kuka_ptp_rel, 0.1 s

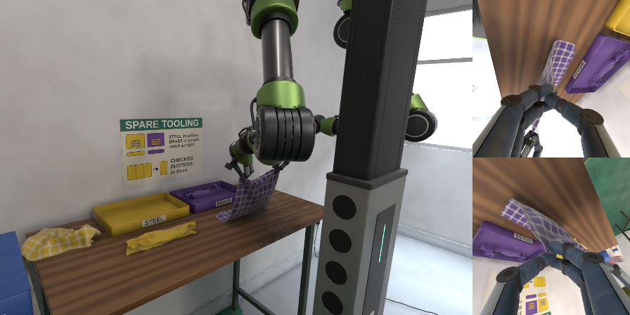R joints -9 -43 135 -7 -46 -115, 312 -128 1066, 28 53 -80, -79 60 12, 0, tips 0 -1 141, 12 4 144, -12 2 143. L joints -38 -43 130 -43 -35 -99, 310 74 1060, 35 -41 -84, 94 19 29, 0, tips 0 -1 141, 12 -5 147, -12 0 145. Torso joints 839. Base. Camera -430 777 1344, 73 -66 -21, -66 -75 4

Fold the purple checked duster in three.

R: PTP_REL {A1 -1.08, A2 -0.60, A3 -0.87, A4 -1.20, A5 -0.01, A6 1.83}
L: PTP_REL {A1 -2.10, A2 -0.31, A3 -0.86, A4 -0.91, A5 -1.40, A6 2.45}
